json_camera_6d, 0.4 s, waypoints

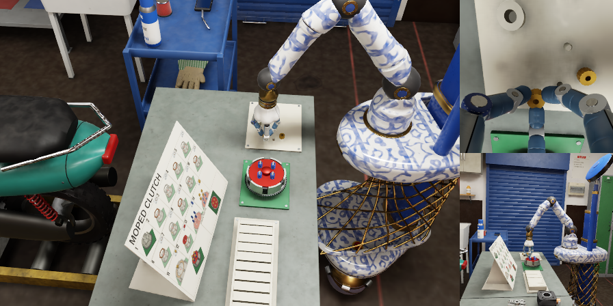R 126 -67 1587, 2 65 76, 85 39 -35, 14, tips 0 -15 146, 13 8 146, -13 8 146. Base. Camera 1212, -1 -65 -76
{"arm": {"position": [0.126, -0.067, 1.587], "rotation": [0.519, -0.655, 0.548, 0.854, 0.386, -0.348], "gripper": 0.014, "thumb": [0.000, -0.015, 0.146], "index": [0.013, 0.008, 0.146], "middle": [-0.013, 0.008, 0.146]}, "base": [0.000, 0.000, 0.000]}

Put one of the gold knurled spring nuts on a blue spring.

{"arm": {"position": [0.113, -0.037, 1.507], "rotation": [0.073, -0.761, 0.645, 0.997, 0.046, -0.059], "gripper": 0.000, "thumb": [0.000, -0.003, 0.140], "index": [-0.001, -0.001, 0.138], "middle": [0.001, -0.001, 0.138]}, "base": [0.000, 0.000, 0.000]}
